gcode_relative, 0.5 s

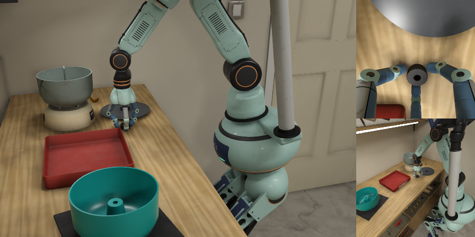R 396 -64 15, 0 0 -100, -86 50 0, 41, tips 0 -28 146, 27 15 146, -23 14 146. Base. Camera 568 1246 585, -26 -89 -38, -96 28 0

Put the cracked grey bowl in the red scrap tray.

G91 G1 X-0.4 Y-0.9 Z20.9 A0.0 B0.0 C-6.8 S51.1
M100 (index) -2.4 -1.2 1.0
M100 (middle) 0.3 -1.2 -0.1
